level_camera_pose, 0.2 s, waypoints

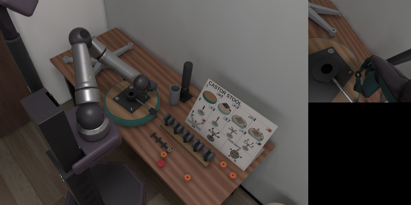R -30 1176 1037, 0 100 -1, 41 1 91, 9, tips 18 29 108, 18 62 109, 6 45 63, -10 43 56, -22 41 51. Base. Camera 1307, 1 77 64, 100 -1 0
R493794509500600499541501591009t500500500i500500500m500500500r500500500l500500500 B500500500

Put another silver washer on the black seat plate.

R491800514500600500526500597000t500512494i502488494m500500501r500499500
